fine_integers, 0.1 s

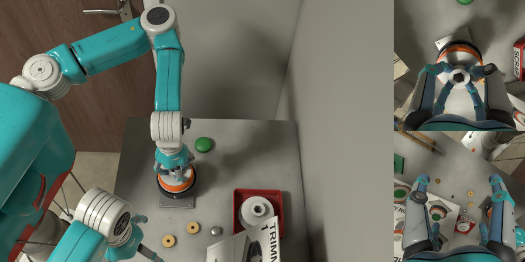R 418 -27 1030, 0 0 -100, 0 100 0, 126, tips 0 -73 123, 72 0 123, 0 72 123, -72 0 123. L 395 243 891, -1 0 -100, 75 66 0, 31, tips 0 23 121, 23 0 121, 0 -22 122, -22 0 122. Camera 657 -174 1830, -22 49 -84, 93 36 -4
41805,-2687,103047,-1,-31404,-14,12610,0,-7255,12322,7236,0,12328,0,7237,12328,-7236,0,12328,39528,24289,89080,-13007,-28531,-7,3147,0,2252,12134,2290,0,12149,0,-2234,12176,-2212,0,12187

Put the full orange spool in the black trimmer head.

41806,-2695,103048,-25,-31398,-15,12610,0,-7253,12323,7235,0,12329,0,7235,12329,-7235,0,12329,39476,24295,88538,-12997,-28528,10,1676,0,-308,10536,-1268,0,9692,0,1370,9580,1389,0,9587
